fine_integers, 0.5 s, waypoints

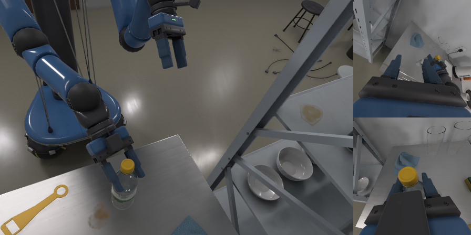R 900 -30 160, 86 19 -47, 22 -98 0, 51. L 698 171 309, 80 -6 -59, 23 -88 40, 56. Camera 1136 -164 763, -47 43 -77, 47 86 20
89969,-3010,15962,-25872,-2868,-15524,5145,69785,17136,30941,25215,5808,12549,5600

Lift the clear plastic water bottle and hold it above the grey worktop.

89994,-2990,15908,-25878,-2871,-15527,9400,69821,17136,30918,25216,5809,12543,5600
